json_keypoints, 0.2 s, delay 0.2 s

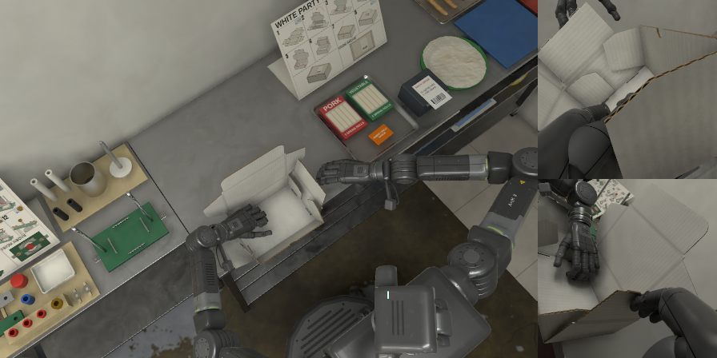R 419 -203 943, 25 24 -94, 66 66 34, 96, tips 15 -17 121, 21 110 122, 4 111 123, -13 111 119, -28 109 99. L 501 68 813, 4 -28 -96, 5 96 -27, 0, tips 65 -95 80, 23 -81 105, 5 -82 111, -13 -78 106, -32 -69 91. Base. Camera 52 235 2261, 36 -20 -91, -58 -81 -5
{"right": {"points": [388.7, -231.3, 1055.8, 380.1, -241.6, 923.2, 457.1, -164.5, 963.0], "thumb": [14.7, -17.3, 120.7], "index": [20.6, 109.9, 122.0], "middle": [4.0, 110.9, 123.1], "ring": [-12.5, 111.1, 119.1], "little": [-28.1, 108.8, 99.3]}, "left": {"points": [496.4, 100.8, 928.2, 501.5, 77.3, 810.2, 500.4, 58.1, 815.7], "thumb": [64.6, -95.3, 80.1], "index": [22.7, -80.6, 104.8], "middle": [4.8, -81.6, 110.5], "ring": [-13.3, -78.4, 105.9], "little": [-32.0, -68.8, 91.4]}, "base": [0.0, 0.0, 0.000]}

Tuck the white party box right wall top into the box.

{"right": {"points": [373.2, -196.3, 1056.1, 367.6, -199.9, 923.0, 457.6, -142.3, 968.2], "thumb": [14.8, -17.4, 120.7], "index": [20.7, 110.7, 121.8], "middle": [4.1, 111.1, 123.1], "ring": [-12.6, 111.0, 119.1], "little": [-28.1, 109.0, 99.5]}, "left": {"points": [497.3, 103.1, 912.8, 496.6, 79.2, 794.8, 495.7, 60.1, 800.4], "thumb": [64.6, -95.7, 79.4], "index": [22.6, -80.5, 104.7], "middle": [5.8, -83.6, 112.5], "ring": [-13.3, -78.3, 105.8], "little": [-32.0, -68.7, 91.3]}}
